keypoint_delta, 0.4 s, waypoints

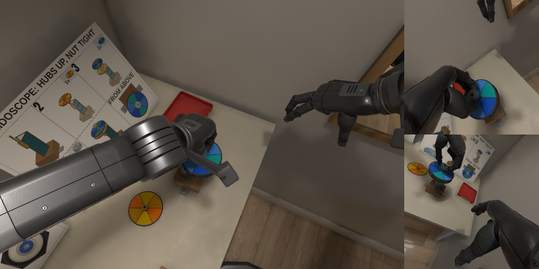R 235 446 264, 0 100 0, -83 0 56, 96, tips 15 -12 123, 23 106 124, 6 106 125, -10 41 66, -22 39 60. L -7 489 231, 0 100 0, -43 0 -90, 16, tips 13 -32 123, 24 -63 125, 6 -62 125, -10 -43 56, -22 -42 51. Base. Camera 691, -1 87 49, 100 1 0

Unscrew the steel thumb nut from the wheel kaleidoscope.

R500500500t500500500m500500500r500500500l500500500 L502499501521500512476500487t504486496i498508497m501505498r500500500l500500500 B500500500
